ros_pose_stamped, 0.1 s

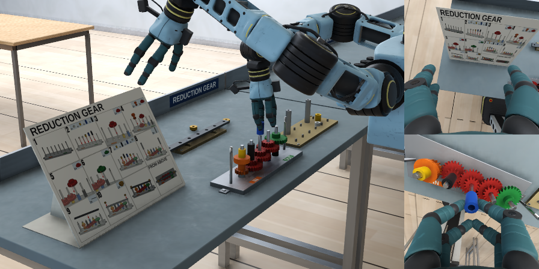R 452 -8 147, -16 -6 -98, 35 -94 0, 14, tips 18 -15 131, 19 15 131, -19 7 128, -19 -4 127. L 487 466 402, 47 6 -88, 13 -99 0, 112, tips 19 66 131, 19 -66 131, -19 -66 131, -19 66 131. Base. Camera -375 1531 733, 53 -78 -34, -83 -56 0
right_pose: {position: {x: 0.4523, y: -0.0076, z: 0.1466}, orientation: {x: 0.981, y: 0.175, z: -0.086, w: 0.014}}
right_gripper: {position: 0.0136}
right_thumb: {thumb_x: 0.0182, thumb_y: -0.0151, thumb_z: 0.1308}
right_index: {index_x: 0.0186, index_y: 0.0146, index_z: 0.1307}
right_middle: {middle_x: -0.0186, middle_y: 0.0067, middle_z: 0.1276}
right_ring: {ring_x: -0.0186, ring_y: -0.0044, ring_z: 0.1274}
left_pose: {position: {x: 0.4872, y: 0.4657, z: 0.4018}, orientation: {x: -0.968, y: -0.066, z: -0.242, w: 0.016}}
left_gripper: {position: 0.1117}
left_thumb: {thumb_x: 0.0186, thumb_y: 0.0661, thumb_z: 0.1310}
left_index: {index_x: 0.0186, index_y: -0.0661, index_z: 0.1310}
left_middle: {middle_x: -0.0186, middle_y: -0.0661, middle_z: 0.1310}
left_ring: {ring_x: -0.0186, ring_y: 0.0661, ring_z: 0.1310}
base: {forward: 0.0000, left: 0.0000, turn_left: 0.000}

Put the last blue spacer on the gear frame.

right_pose: {position: {x: 0.4527, y: -0.0071, z: 0.1359}, orientation: {x: 0.981, y: 0.175, z: -0.087, w: 0.013}}
right_gripper: {position: 0.0000}
right_thumb: {thumb_x: 0.0182, thumb_y: -0.0010, thumb_z: 0.1254}
right_index: {index_x: 0.0186, index_y: -0.0092, index_z: 0.1189}
right_middle: {middle_x: -0.0186, middle_y: -0.0050, middle_z: 0.1213}
right_ring: {ring_x: -0.0186, ring_y: 0.0070, ring_z: 0.1208}
left_pose: {position: {x: 0.4875, y: 0.4656, z: 0.4018}, orientation: {x: -0.968, y: -0.066, z: -0.242, w: 0.016}}
base: {forward: 0.0001, left: 0.0000, turn_left: 0.000}
